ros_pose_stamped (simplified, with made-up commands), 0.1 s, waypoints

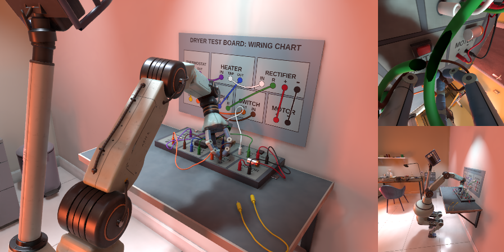R 478 5 60, -38 -56 -73, -44 -59 68, 9, tips 0 -12 145, 12 5 146, -11 5 146. Base. Camera -260 -480 505, 71 61 -36, 65 -76 1
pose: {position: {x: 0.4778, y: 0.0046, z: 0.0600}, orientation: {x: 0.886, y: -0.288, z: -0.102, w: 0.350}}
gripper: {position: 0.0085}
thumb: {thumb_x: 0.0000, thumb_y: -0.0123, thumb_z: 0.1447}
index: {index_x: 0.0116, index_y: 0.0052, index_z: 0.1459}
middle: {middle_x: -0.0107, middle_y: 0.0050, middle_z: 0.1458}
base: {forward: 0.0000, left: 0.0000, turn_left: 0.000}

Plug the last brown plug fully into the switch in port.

pose: {position: {x: 0.4773, y: 0.0040, z: 0.0525}, orientation: {x: 0.886, y: -0.287, z: -0.104, w: 0.350}}
gripper: {position: 0.0000}
thumb: {thumb_x: 0.0000, thumb_y: -0.0079, thumb_z: 0.1420}
index: {index_x: 0.0003, index_y: 0.0000, index_z: 0.1400}
middle: {middle_x: 0.0004, middle_y: 0.0004, middle_z: 0.1398}
base: {forward: -0.0003, left: 0.0004, turn_left: 0.000}
